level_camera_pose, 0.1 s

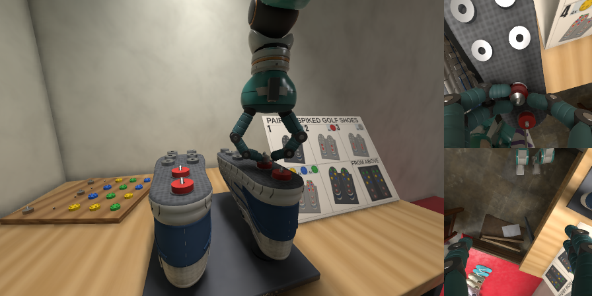R 325 -90 12, 0 100 0, -69 0 72, 126, tips 0 -75 146, 12 74 147, -12 74 147. L 78 75 262, 0 100 0, 100 0 -8, 18, tips 0 20 129, 12 -17 130, -12 -13 130. Base. Head 46 11. Camera 256, 0 19 98, 100 0 0
R581478253500600500431500572126t500500500i500500500m500500500 L519519316500600500600500492018t500500500i500500500m500500500 B500500500 E500500

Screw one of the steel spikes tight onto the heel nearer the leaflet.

R581477253 L519519316500600500591500542017t500499500m500500499
